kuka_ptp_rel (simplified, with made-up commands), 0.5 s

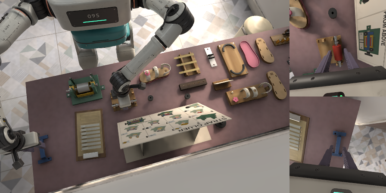R joints 105 30 -117 49 -68 85 7, 615 -323 64, 0 0 -100, 14 -99 0, 36. L joints 121 15 -128 94 -58 63 -24, 463 74 38, 0 0 -100, 100 9 0, 47. Torso joints 230. Base. Camera 776 85 999, -32 9 -94, 16 99 4

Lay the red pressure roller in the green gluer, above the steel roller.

R: PTP_REL {A1 -0.05, A2 -0.04, A3 -0.01, A4 -0.04, A5 -0.01, A6 -0.03, A7 0.00}
L: PTP_REL {A1 -0.67, A2 0.05, A3 0.02, A4 0.00, A5 -0.65, A6 -0.29, A7 0.79}
L: GRIP(25.7)
